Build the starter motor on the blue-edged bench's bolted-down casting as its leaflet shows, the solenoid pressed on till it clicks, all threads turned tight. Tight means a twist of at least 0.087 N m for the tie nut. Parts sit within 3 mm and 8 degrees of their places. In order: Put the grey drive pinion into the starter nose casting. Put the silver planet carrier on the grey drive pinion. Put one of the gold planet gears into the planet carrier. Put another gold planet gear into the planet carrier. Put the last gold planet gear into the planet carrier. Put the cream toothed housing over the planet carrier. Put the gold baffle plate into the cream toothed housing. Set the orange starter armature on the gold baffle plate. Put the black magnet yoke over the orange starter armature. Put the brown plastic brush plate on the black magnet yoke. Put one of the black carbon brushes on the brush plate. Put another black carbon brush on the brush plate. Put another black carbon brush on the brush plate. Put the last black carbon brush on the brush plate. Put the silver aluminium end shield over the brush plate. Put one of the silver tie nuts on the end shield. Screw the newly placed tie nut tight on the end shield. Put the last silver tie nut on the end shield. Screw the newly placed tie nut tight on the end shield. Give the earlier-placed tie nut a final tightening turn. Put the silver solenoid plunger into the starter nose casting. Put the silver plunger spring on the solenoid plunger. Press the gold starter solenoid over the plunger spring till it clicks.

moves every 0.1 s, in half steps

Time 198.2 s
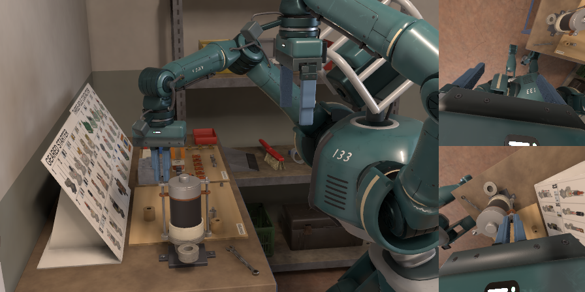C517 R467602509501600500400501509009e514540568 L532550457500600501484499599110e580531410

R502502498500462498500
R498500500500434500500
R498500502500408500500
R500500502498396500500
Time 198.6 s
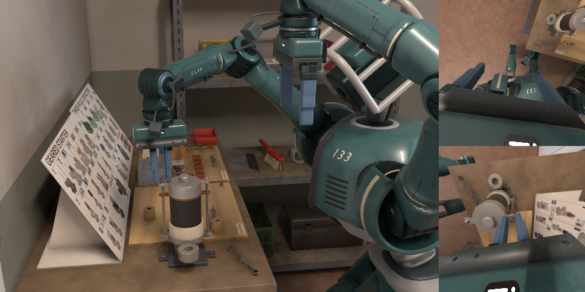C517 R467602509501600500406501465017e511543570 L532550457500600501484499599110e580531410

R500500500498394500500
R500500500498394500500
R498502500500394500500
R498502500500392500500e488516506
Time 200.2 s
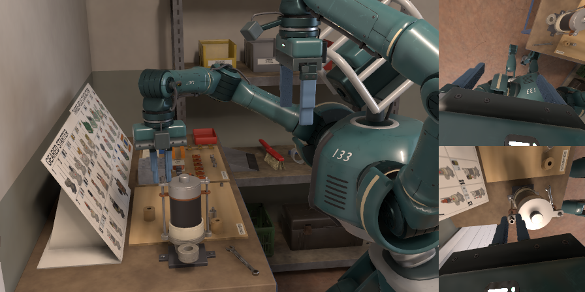C517 R467603509501600500594499535017e500560576 L532550457500600501484499599110e580531410

R500500500500394500500
R500500500500394500500e496510500
R500502500500394500500
R500500500500392500500
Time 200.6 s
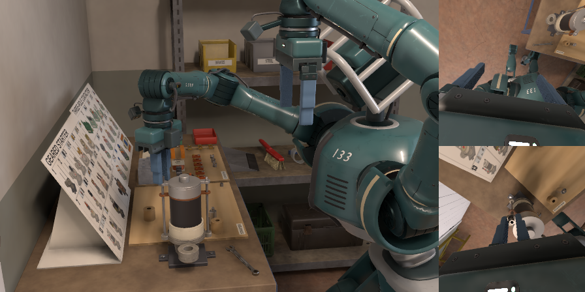C517 R467603509501600500542499591017e499563576 L532550457500600501484499599110e580531410

R500500500498394500500
R500502500498394500500
R500502500500400500500
R500500500502436500500
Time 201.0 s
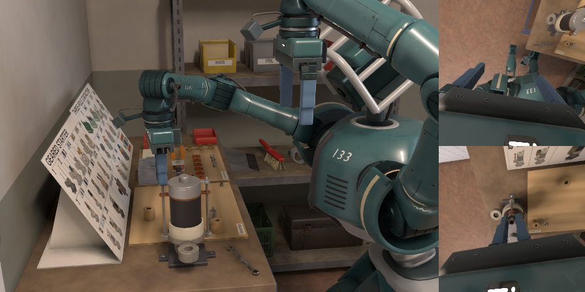C517 R467603509501600500467501594017e497567576 L532550457500600501484500599110e580531410

R500498500500476500500
hold
hold
R500502500500516500490
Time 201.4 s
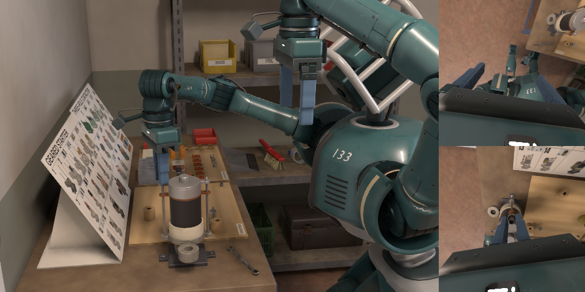C517 R467603509501600500457501590017e497567576 L532550457500600501484500599110e580531410

R500502500500536500500e504488500
R500500500502568500500
R500498500502592500500
R500498500500606500500
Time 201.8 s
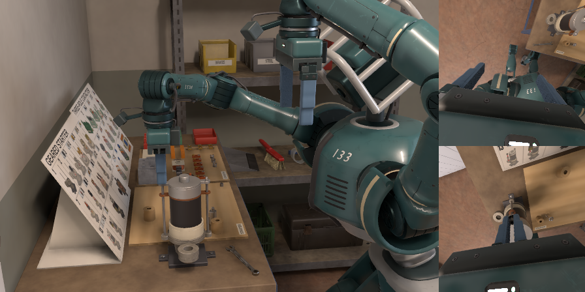C517 R467603509501600500501500600009e498565576 L532550457500600501484499599110e580531410

R500498500500608500497
R500500500500608500500
R500500500500606500500e508480500
R500500500500608500500
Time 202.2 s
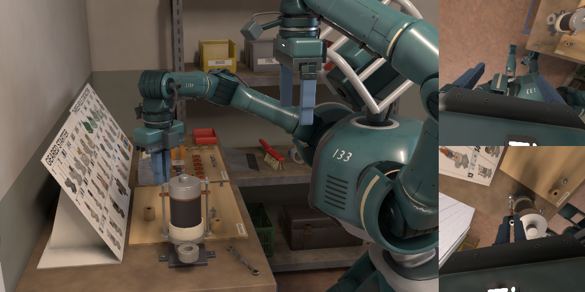C517 R467604509502600500571499570009e499562576 L532550457500600501484500599110e580531410

R500500500502608500500
R500500500502608500500
R500500498502608500500
R500500498500608500500
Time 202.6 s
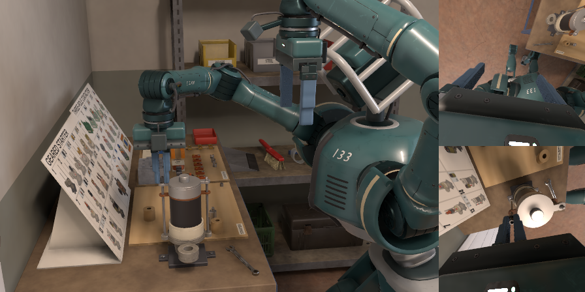C517 R467604509502600500600498498009e501559576 L532550457500600501484500599110e580531410

R500500498500602500500e512478498
R500500498500578500500
R500500498500552500500
R498500498500538500500
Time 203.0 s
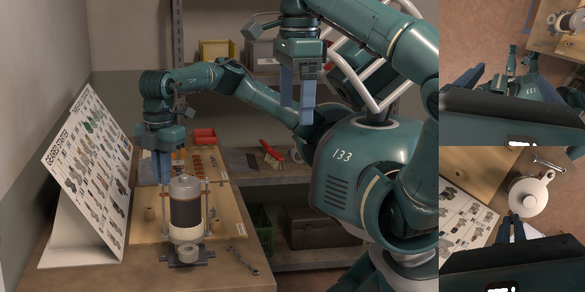C517 R467604509501600500582499443009e503556575 L532550457500600501484500599110e580531410

R498500498500534500500
R498500498500534500500
R498500498500540500500
R498500498500564500500
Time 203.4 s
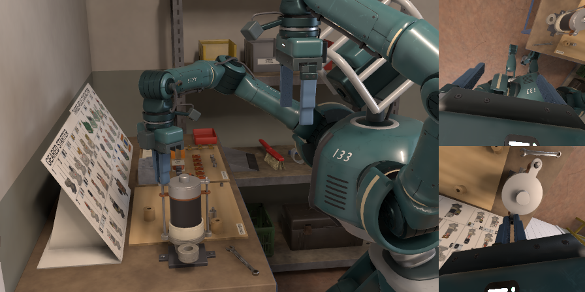C517 R467604509502600500564499423009e503554575 L532550457500600501484500599110e580531410

R498500498502590500500
R498500498502606500500
R498500500500608500500e514476492
R498500500500608502500
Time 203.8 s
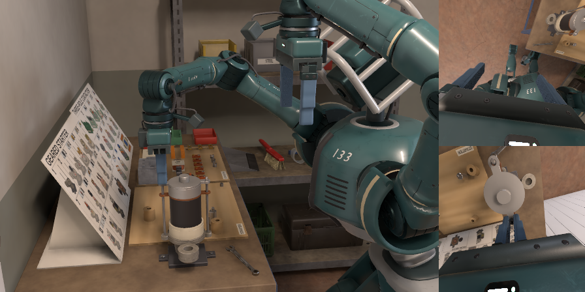C517 R467604509502600500498500400009e506551574 L532550457500600501484500599110e580531410

R500500500502606502500
R500500500502606500500
R500500500502608500500
R500500500502608500500
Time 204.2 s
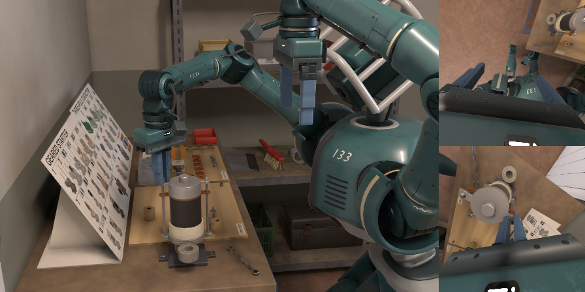C517 R467604509501600500428501431009e509546572 L532550457500600501484500599110e580531410

R500500500502608500500e520474484
R500500500502608500500
R500502500502600500500
R500500500500564500500
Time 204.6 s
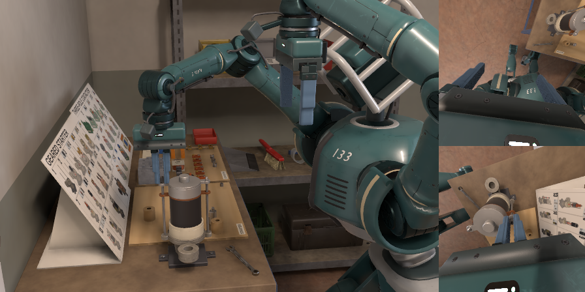C517 R467604509501600500400501500009e512541569 L532550457500600501484500599110e580531410

R502500500500524500500
hold
hold
R502500500500484498508
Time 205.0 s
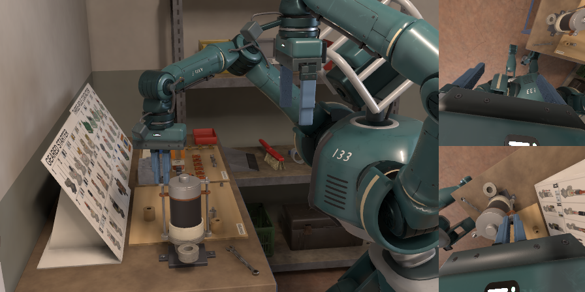C517 R467604509501600500401501511009e513541569 L531550457501600501484500599110e580531410

R502500500500464498500
R500500500500434500500
R498500502500408500500
R498500500498396500500
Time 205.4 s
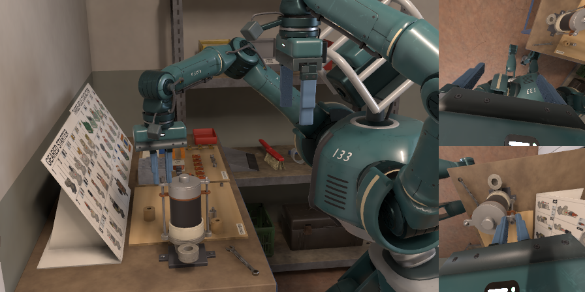C517 R467604509501600500406501467017e510544570 L532550457500600501484499599110e580531410

R500500500498394500500
R500500500500394500500e488518510
R500500500500392500500
R500500500498392500500
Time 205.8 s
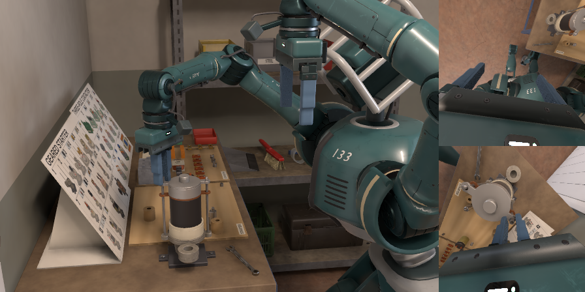C517 R467604509502600500456501410017e507548573 L532550457500600501484499599110e580531410

R500500502498394500500
R500500500500394500500
R500500500500394500500e490516504
R498500500498394500500
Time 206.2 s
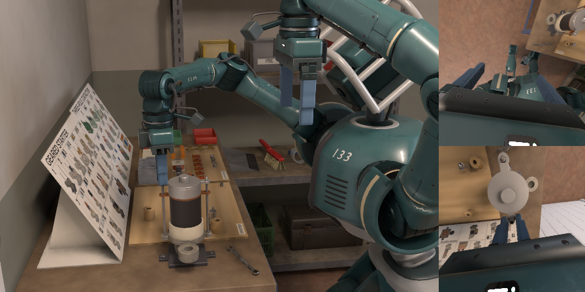C517 R467603509502600500532500405017e504553574 L532550457500600501484499599110e580531410

R500500500498394500500
R500500500500394500500
R500500500500394500500
R500500500498392500500
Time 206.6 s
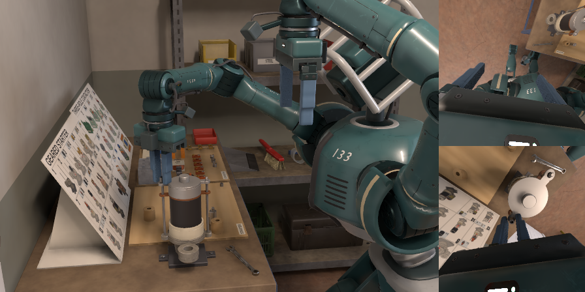C517 R467603509502600500589499455017e502557575 L532550457500600501484499599110e580531410

R500500500498392500500e494514502
R500500500500394500500
R500498500500392500500
R500500500498392500500
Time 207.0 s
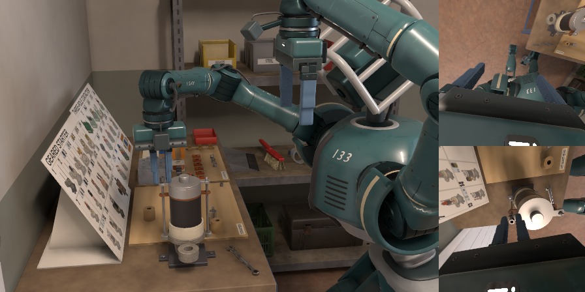C517 R467603509501600500595499532017e500560576 L532550457500600501484499599110e580531410

R500500500498392500500
R500500500500394500500
R498500500500394500500e496508498
R500500500500394500500
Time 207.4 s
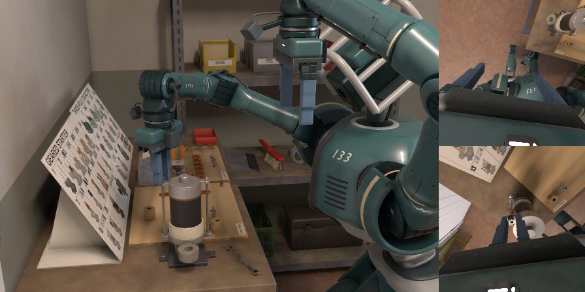C517 R467603509502600500544500590017e499564576 L532550457500600501484500599110e580531410

R500500500500394500500
R500500500500394500500
R500500500500400500500
R500500500500436500500
